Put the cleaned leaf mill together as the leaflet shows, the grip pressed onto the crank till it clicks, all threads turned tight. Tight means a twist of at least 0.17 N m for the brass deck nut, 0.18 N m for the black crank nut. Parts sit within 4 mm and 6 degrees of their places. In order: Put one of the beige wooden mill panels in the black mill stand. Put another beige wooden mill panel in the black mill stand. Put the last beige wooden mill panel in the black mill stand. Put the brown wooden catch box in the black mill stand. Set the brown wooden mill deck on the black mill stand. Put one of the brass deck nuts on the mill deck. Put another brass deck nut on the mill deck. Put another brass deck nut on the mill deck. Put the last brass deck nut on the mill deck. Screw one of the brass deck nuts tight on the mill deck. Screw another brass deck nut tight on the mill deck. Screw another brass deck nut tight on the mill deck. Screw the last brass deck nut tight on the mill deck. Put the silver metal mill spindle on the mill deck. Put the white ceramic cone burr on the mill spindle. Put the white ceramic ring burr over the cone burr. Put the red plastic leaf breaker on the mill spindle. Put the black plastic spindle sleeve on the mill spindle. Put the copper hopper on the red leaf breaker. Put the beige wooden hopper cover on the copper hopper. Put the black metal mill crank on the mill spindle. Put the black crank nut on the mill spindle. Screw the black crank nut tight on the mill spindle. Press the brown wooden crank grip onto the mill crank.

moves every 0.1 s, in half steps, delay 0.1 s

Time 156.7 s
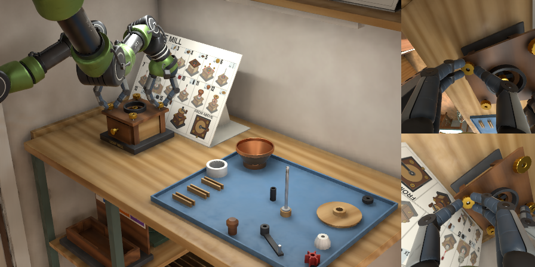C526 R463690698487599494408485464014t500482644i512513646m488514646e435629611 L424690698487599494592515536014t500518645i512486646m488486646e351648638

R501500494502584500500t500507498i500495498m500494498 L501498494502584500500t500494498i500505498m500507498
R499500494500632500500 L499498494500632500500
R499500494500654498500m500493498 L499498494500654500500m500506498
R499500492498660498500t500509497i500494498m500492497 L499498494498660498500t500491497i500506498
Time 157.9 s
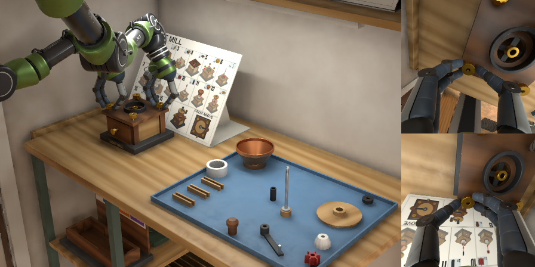C526 R463690698485599504405485529022t500478645i512517646m488518646e436624617 L424690698485599504594516471023t500523645i512482646m488483646e354648642

R502496500502348498500t500504500 L502498500502348498500i500499500
R502496500502386498500t500502499i500499500m500498499 L504496502504386496500t500499499i500502499m500502499
R502498498502438498500t500507497i500495498m500494498 L502498500502438498500t500494497i500506498m500506497
R502498496502516498500t500511496i500491497m500490497 L502498498502516498500t500489496i500509498m500510497
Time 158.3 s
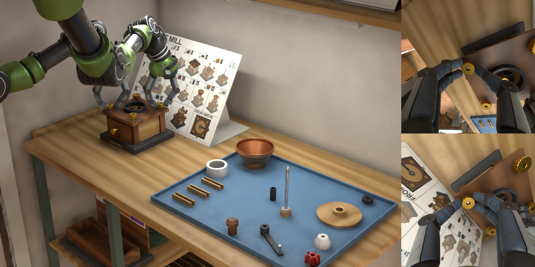C526 R463690698486599494408485464019t500481645i512516646m488517646e435629611 L424690698486599494592515536019t500520645i512483646m488484646e351648638

R499500494500584498500m500492497 L500498496500584500500t500491497i500507498m500508498
R497498494500632500500 L500498496500632500500i500507498m500507498
R497498494500654498500t500510497i500495499m500491497 L500498496500654498500t500491497i500509497m500507498
R497498494500660498500t500511496m500490497 L500498496500662498500t500490497
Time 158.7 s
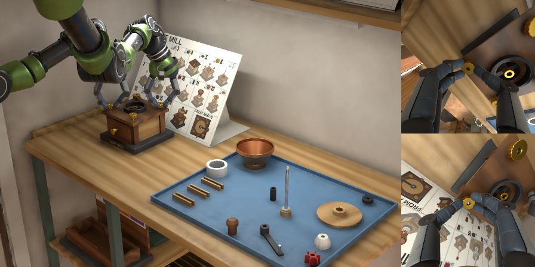C526 R463690698485599502402485515015t500483645i512513645m488516646e435625615 L424690697484599502598516485015t500518644i512484646m488487646e353648641

R499498494498654496500t500508497i500496499m500493498 L500498496498654496500t500492498i500507498m500505499
R500498496498616496500t500503499i500499499m500498499 L500498496498618496500t500498499i500502499m500502499
R502498496498564498500t500499500i500501500m500501500 L502498498498564498500t500501500i500499500m500499500
R502498498498486498500t500498500i500502500m500502500 L502500498498486498500t500503500i500498500m500498500
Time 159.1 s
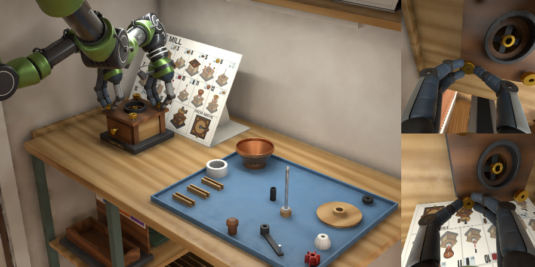C526 R463690698491599510433486573017t500482645i512514645m488517646e437619621 L424690697490599511567515427017t500519644i512484646m488487646e356647644

R504498500500418500500t500497500i500503500m500503500 L502500500498418500500t500503500i500496500m500496500
R502498500500370500500t500496500i500503500m500504500 L502500500500370500500t500503500i500496500
R502498500500348500500t500499501i500502501m500497501 L502498500500348500500t500502501i500502501m500499501
R502498498500342498500t500504499i500498500m500496499 L502496500502342498500t500496499i500504499m500504499
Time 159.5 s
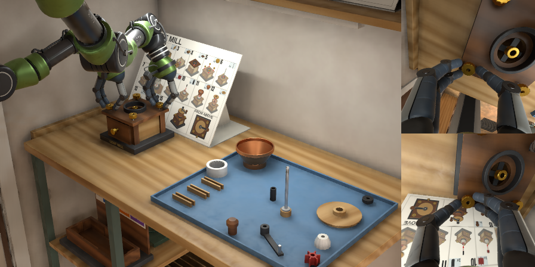C526 R463690698485599502403485519023t500478645i512518646m488519647e436624617 L424690698485599502597516482023t500523645i512482647m488483647e354648641

R502498498500348498500t500510498i500493499m500492498 L502496500502348498500t500491498i500508498m500508498
R502498500502386498500t500499500i500498500m500498500 L502496500502386498500t500498500i500502500m500501500
R502498500502438498500t500502499m500498500 L502498500502438498500m500501500
R500498498502516498500t500507498i500497499m500495499 L502498498502516498500t500495499i500504499m500504499
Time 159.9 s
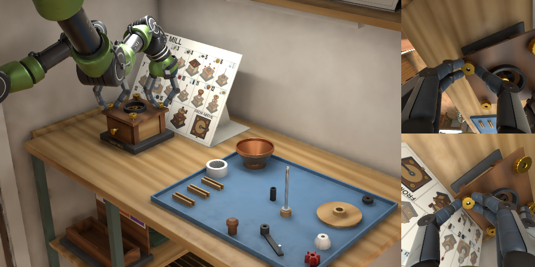C526 R463690698487599494408485464018t500480645i512515646m488516646e435629611 L424690698486599494592515536019t500520645i512484646m488485646e351648639

R499498494500584500500m500494498 L502500496502584498500t500493498i500506498m500507498
R499498492500632500500t500505499i500497499m500495499 L501500494500632500500t500492498i500507498m500508498
R499498492500654498500t500506498i500497499m500495498 L499500494500654498500i500508498m500507498
R499498492500660498500t500507498m500494498 L499498494498662498500t500492497i500508497m500507497
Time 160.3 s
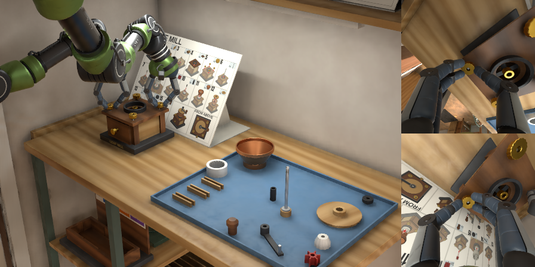C526 R463690698485599503403485516016t500482645i512514646m488515646e435625615 L424690698485599502598516485015t500518645i512486646m488488646e353648640

R499498492498652496500t500506498m500495498 L499498494498654498500t500493498i500506498m500505498
R499498494498614498500t500502500i500499500m500499500 L499498494498616498500t500498499i500502499m500502499
R501498494498562498500t500499500i500501500m500501500 L502498496498564498500t500501500i500499500m500499500
R502498496498484500500t500497500i500502500m500502500 L502498498498486498500t500502500i500497500m500498500
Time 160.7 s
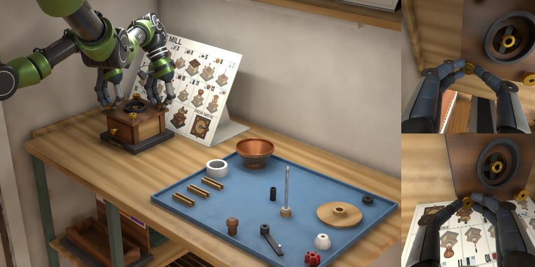C526 R463690698491599511433486573017t500481645i512514646m488515646e437619621 L424690697490599511567515427016t500519645i512485646m488487646e356647644

R502498498500416500500t500496500i500504500m500503500 L502498500500418500500t500503500i500496500m500496500
R502498500500368500500t500496500i500504500m500504500 L502500500500368500500t500504500i500495500m500496500
R502498500500346500500t500503501i500499501m500501500 L502498500500346500500t500502501i500499501m500499501
R502498500500340498500t500503501i500498501 L502498500500342498500t500495499i500504499m500504499
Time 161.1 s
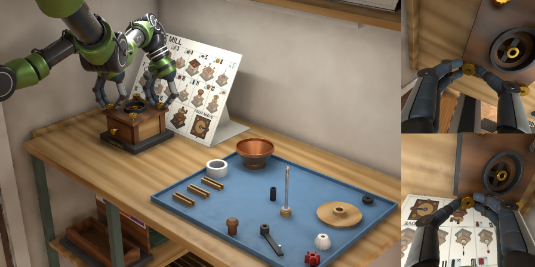C526 R463690698485599504406485529023t500478645i512518646m488519646e436624617 L424690698485599504595516472024t500523645i512481646m488483646e354648641

R502498500502348498500t500504500m500501500 L502498500502350498500t500490497i500509498m500508498
R502498500502386498500t500501499i500500499m500499500 L502498500502388496500t500498500i500503500m500501500
R504498500502438498500t500505498i500497499m500496499 L502498500504438498500t500499500m500501500
R502498498502516498500t500509496i500494497m500492497 L502498498502516498500t500495499i500503499m500504499
